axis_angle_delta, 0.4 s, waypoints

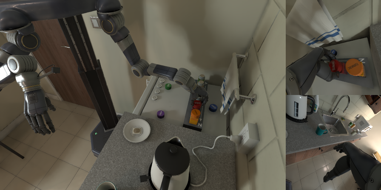R 425 -158 302, 0 0 -100, 100 0 0, 96, tips 15 -12 123, 21 106 124, 4 106 125, -13 107 122, -28 104 102. L 453 556 121, 0 0 -100, -17 -99 0, 40, tips 16 -17 124, 24 -72 125, 6 -72 125, -10 -40 62, -21 -39 56. Base. Camera 910 113 791, -68 18 -71, 32 94 -7

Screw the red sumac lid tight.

right position: 0.0 0.0 0.0; rotation: -0.89 0.45 0.01 0.1
left position: -0.1 0.0 -0.1; rotation: 0.00 0.00 -1.00 48.1; gripper: 2.5; thumb: -0.1 -1.9 -0.3; index: -0.1 1.0 -0.2; middle: 0.0 0.9 -0.3; ring: 0.0 0.0 -0.4; little: 0.0 0.0 -0.3
base: 0.0 0.0 0.0
